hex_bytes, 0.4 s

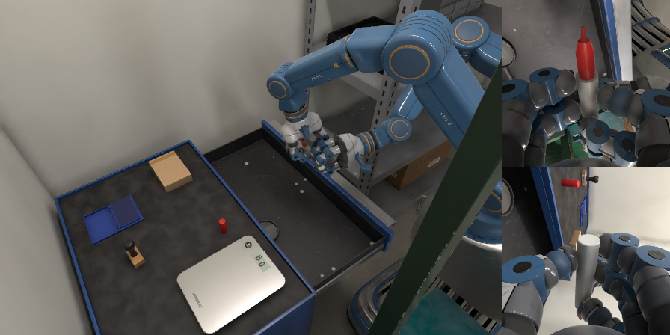R 147 667 671, -93 19 -30, -19 -98 -6, 12, tips 0 -17 115, 15 17 117, -15 17 117. L 120 661 713, 30 95 -11, 92 -25 31, 14, tips 0 20 108, 15 -17 110, -16 -16 109. Camera 902, -4 71 70, 100 6 0

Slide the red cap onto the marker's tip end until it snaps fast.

800800800800800800FFF8008008008008008008008008007D276568F82F82B7C5BC48008558017FF7A2800800797800
